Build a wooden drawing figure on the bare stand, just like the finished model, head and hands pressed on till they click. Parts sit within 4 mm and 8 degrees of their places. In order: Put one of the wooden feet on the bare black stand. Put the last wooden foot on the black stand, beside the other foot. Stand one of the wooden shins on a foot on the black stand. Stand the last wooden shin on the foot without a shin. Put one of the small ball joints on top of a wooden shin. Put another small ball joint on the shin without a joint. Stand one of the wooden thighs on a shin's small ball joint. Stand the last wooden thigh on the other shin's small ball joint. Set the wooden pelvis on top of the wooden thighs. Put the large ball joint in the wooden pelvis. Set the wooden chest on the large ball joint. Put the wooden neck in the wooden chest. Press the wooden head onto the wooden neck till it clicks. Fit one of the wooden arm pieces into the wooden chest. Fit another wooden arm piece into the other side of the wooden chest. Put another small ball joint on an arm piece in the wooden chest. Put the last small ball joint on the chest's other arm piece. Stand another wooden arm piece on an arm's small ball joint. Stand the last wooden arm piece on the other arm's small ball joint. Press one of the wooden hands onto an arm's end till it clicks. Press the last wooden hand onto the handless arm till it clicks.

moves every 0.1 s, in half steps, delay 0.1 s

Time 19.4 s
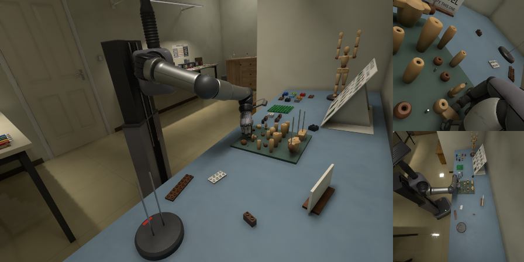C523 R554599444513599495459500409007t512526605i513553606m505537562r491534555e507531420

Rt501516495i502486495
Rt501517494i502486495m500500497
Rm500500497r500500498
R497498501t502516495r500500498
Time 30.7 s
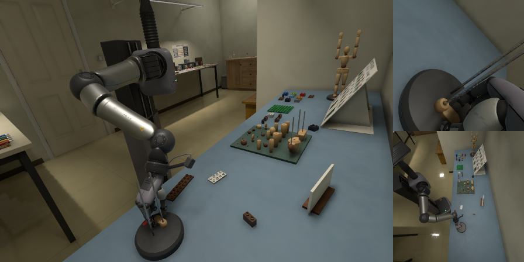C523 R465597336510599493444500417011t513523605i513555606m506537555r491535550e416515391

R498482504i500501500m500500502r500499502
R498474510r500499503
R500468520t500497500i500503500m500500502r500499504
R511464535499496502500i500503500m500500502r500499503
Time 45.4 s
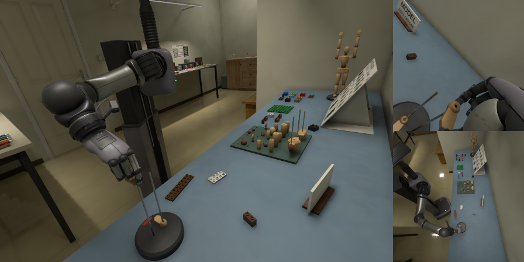C523 R461556328508599509578500437024t511514604i512566605m506537556r492535550e402523402

R501536503509500495500
R502550501513500490500t502505500i501494500
R500562500515500489500t502506499i501493500
R501572503513500490500t502507499i502492500m500500499r500500499e517534496
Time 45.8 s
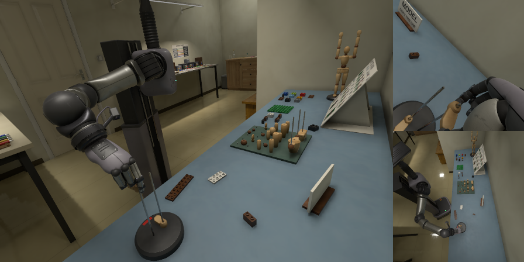C523 R461563328512598515578500437024t511515604i512566605m506537556r492535550e404525402

R501580503509500493500t502508499i502491499
R503586503t501508499i502490499m500500498r500501498
R503588503m500500498
R504588506500498500500m500500498r500501498
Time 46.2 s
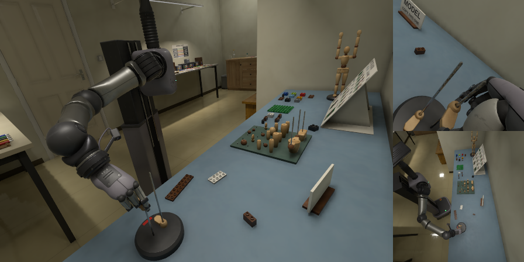C523 R461578328516597520578500437024t512515604i512566605m506537555r491535549e406531401

R504586506e522536500
R504576506
R504562506
R504540506500500500500
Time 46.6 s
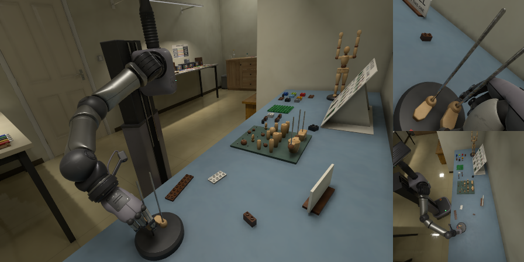C523 R461592328516597520578500437024t511515604i512566605m506537553r491536547e410536401

R504522506
hold
hold
hold
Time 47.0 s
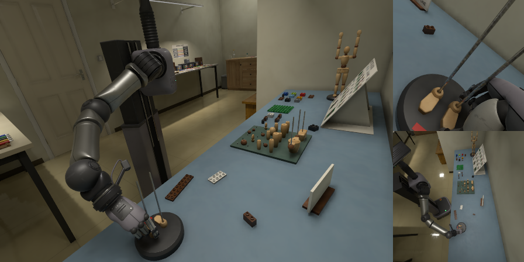C523 R461596328517597520578499437024t511515604i512566605m506537553r491536547e411537401

R504498506
Rt502506499i501493499
Rt501502500i501497500
Rt500499500i500501500
R503498503t500498500i500502500
Rt500497500i500503500
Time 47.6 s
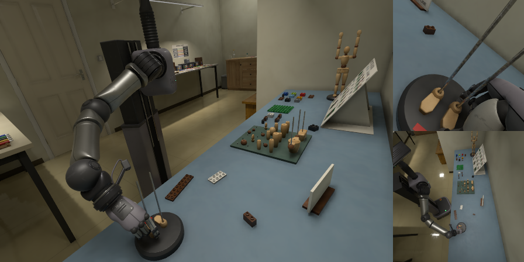C523 R461596328517597520578500437026t511514604i512568605m506537553r491536547e410537401

hold
Rt500497500i500501500m500500501r500499501
Rt501498500i501499500m500499505r500499504
Rm500499506r500498505
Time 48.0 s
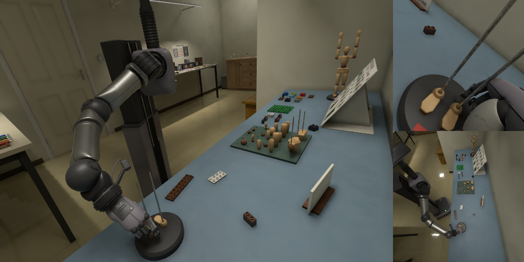C523 R461596328517596520578500437030t511511604i512570605m506537555r492535548e411537401

R503496503m500499506r500498505
R503492503t501499500m500500504r500499504
R499488502m500500503r500500503
R498482499
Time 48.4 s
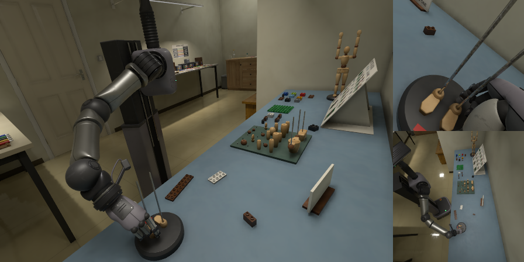C523 R461595328517596520578500437030t512510604i513569605m506536561r492534554e410537401

R492476494
R485472489500498500500t500503500i500497500r500500501
R470470494500496500500t500505500i500496500
R458470502499492502500t500504500i500497500
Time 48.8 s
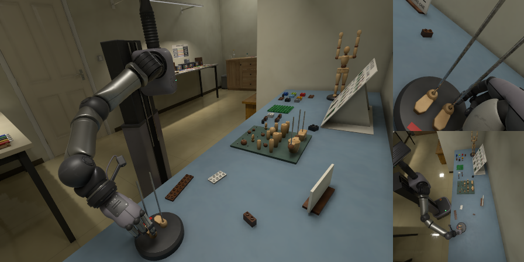C523 R457590327516596521579500439025t513513604i513566605m506536562r492534555e410535400

R453472519499488502500t500504500i500495500e478498517
R461474536497484501500t500503500
R484476554497484501500i500497500
R509476567497486501500t500504500i500496500
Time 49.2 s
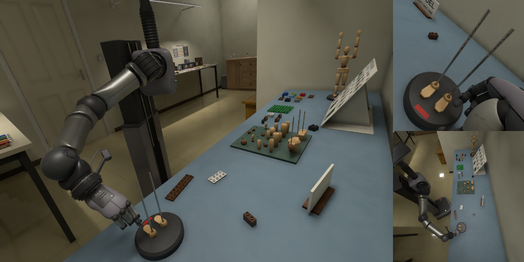C523 R451586334514597520584499446020t513516604i513562605m506536562r492534556e404534405

R543474572499488502500t500501500i500499500
R570472575499490502500t500505499i500495499m500500499r500500499e470490529
R589470577499492502500t500502500i500499500m499500500r501500500e482492516
R598470576497492501500t500503500i500497500r500500499
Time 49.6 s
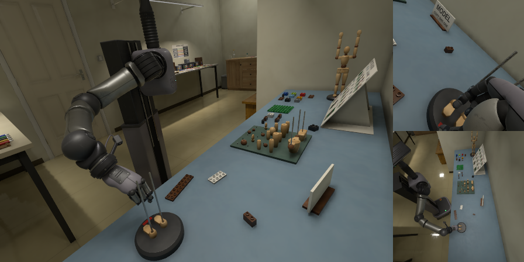C523 R463581347511597520587500451015t513520604i513559605m505536562r492534555e398533411

R600470577498494499500t500500501i500501501r500500501
R602470578498494499500t500503500i500496500r499500500
R602472578498494499500t500499500i500501500e510484482
R602472578498494499500e517486475
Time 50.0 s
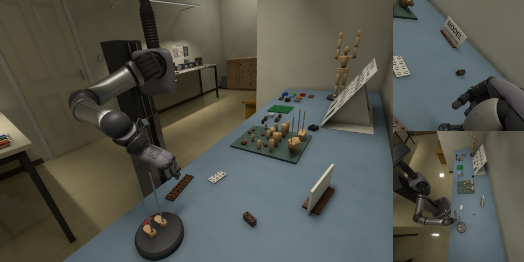C523 R479577359510598519589500454013t513521604i513557605m505536562r491534555e397529409

R603470576498494499500e524486469
R600470577497494501500e532482461
R600470577499492502500e540486456
R600472577499492502500
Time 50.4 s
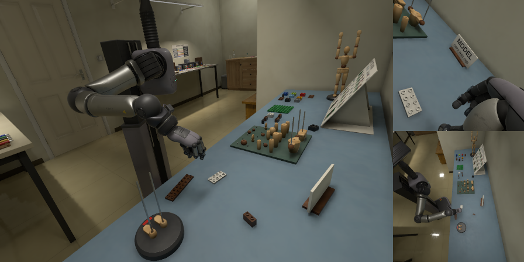C523 R497572373509598518591500458016t513519604i513559605m505536562r491534555e403526403

R600472577498494499500
R602472578498494499500
R602472578498494499500
R602476578497494501500
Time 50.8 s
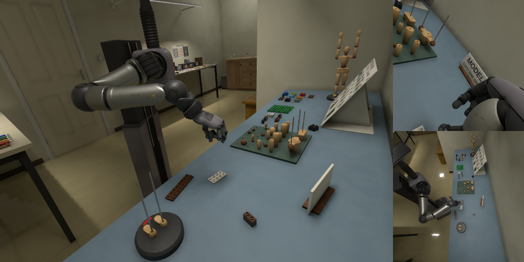C523 R517566389507598518593500462016t513519604i513559605m505536562r491534555e415522393

R600486577497494501500
R602494578
R602504578498496499500
R602512578498496499500
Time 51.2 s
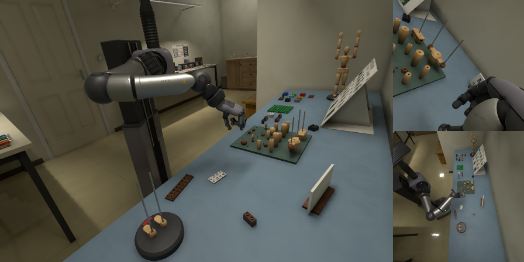C523 R536566403506599516594500465016t513519604i513559605m505536562r491534555e436514384

R600518577496496498500
R600520577496496500500
R601520580496496500500
R601520580497496501500
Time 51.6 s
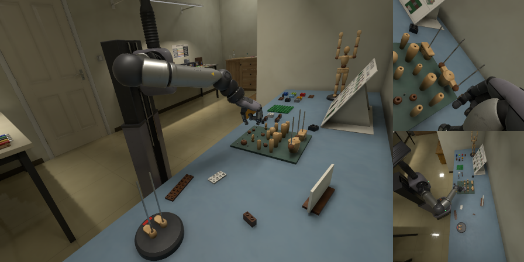C523 R552569414505599514594500467016t513519604i513559605m505536562r491534555e462505384

R601522580498496499500e630486542
R600522577498496499500e623496552
R600522577497496501500e616506560
R600520577496496500500e611508571
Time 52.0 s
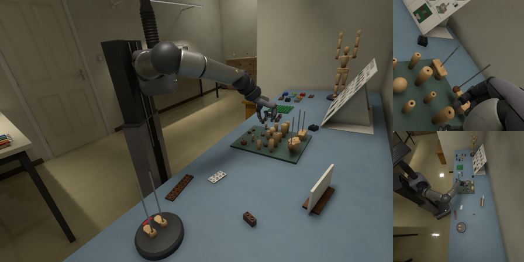C523 R570574428503599513595501469016t513519604i513559605m505536562r491534555e485503393

R601522575
R599524570
R591526562498502499500
R580528553
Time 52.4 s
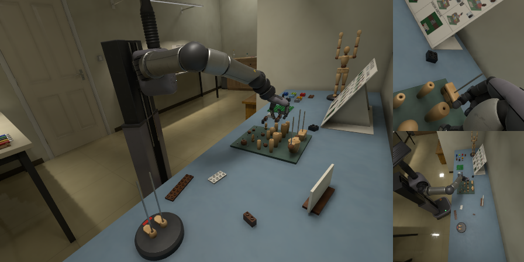C523 R588578441503599511595501470016t513519604i513559605m505536562r491534555e503506408

R564528540498502499500
R545526528498502499500
R526520515498502499500
R512514507
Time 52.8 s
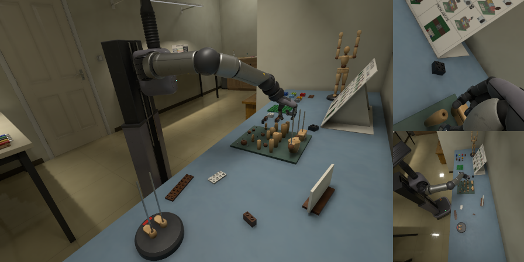C523 R598584447503599510595501469016t513519604i513559605m505536562r491534555e510511419

hold
hold
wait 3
R497498501
R496498500
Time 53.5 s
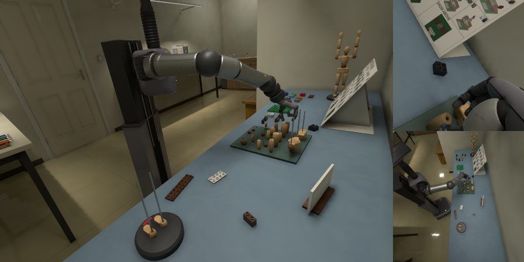C523 R598584447503599510595500469016t513519604i513559605m505536562r491534555e511511420

hold
hold
hold
R499502502
R499506502
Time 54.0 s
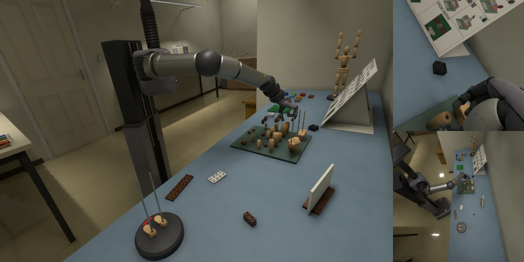C523 R598584447503599510595500469016t513519604i513559605m505536562r491534555e511511420

R497514503
R497518503
R497522503
R498520504
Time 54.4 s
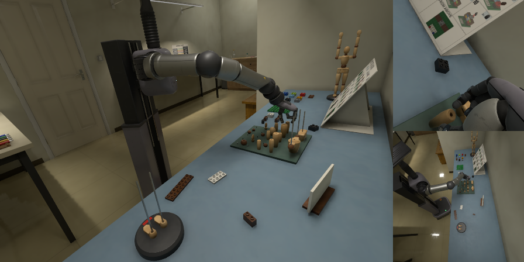C523 R597588447503599510595500469016t513519604i513559605m505536562r491534555e511513420

R499516502
R499510502
hold
hold
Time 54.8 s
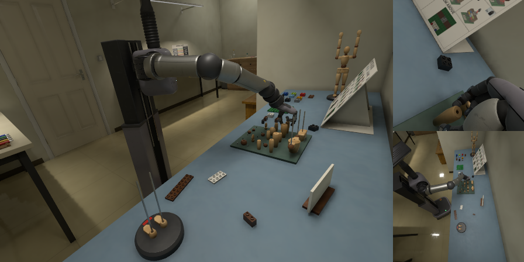C523 R598590447503599510595500469016t513519604i513559605m505536562r491534555e511514421

hold
Rt500505500i500495500
hold
Ri500495500
Rt500504500i500495500
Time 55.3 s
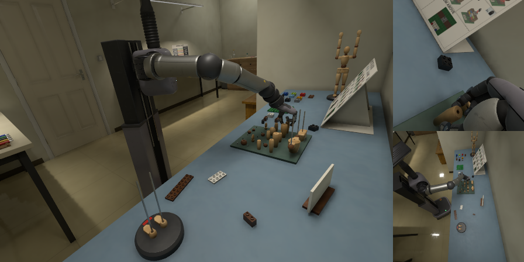C523 R598590447503599510595500469009t513523604i513555605m505536562r491534555e511514421

Rt500503500i500495500
Rt500503500i500495500
Rt500501500i500498499
Rt500505499i500494498m500500499r501500499
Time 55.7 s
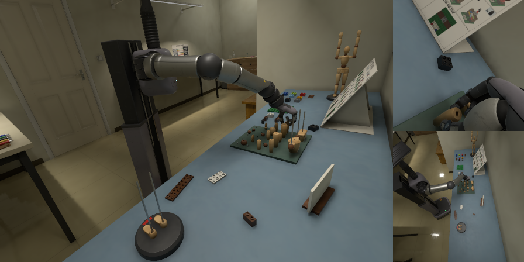C523 R598590447503599510595500469007t513525605i513552606m505536562r491534555e511514421

R499500502t500507498i501493497m501500497r501500497
Rt500508498i501492498
R499496502i501493498m500500497e497506497
R497492501m500500497r500500498
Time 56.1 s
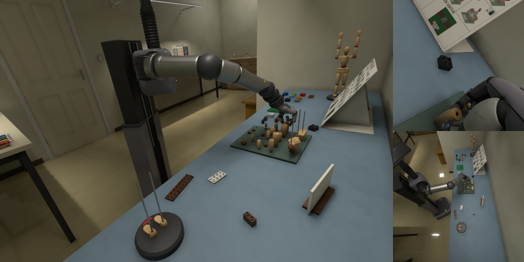C523 R598590447503599510595500469006t512525604i513551605m506536559r492534552e511515421

R497486501r500500498
R497478503t501508498m500500497r500500498
R498472504
R499472502r500501498
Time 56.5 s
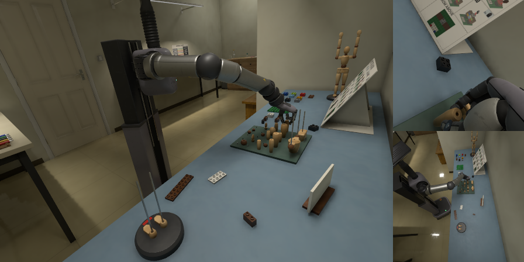C523 R597587447503599510595500469006t512525604i513551605m505536556r492534550e511513420

R500480500m500501498
hold
hold
Rr499501499
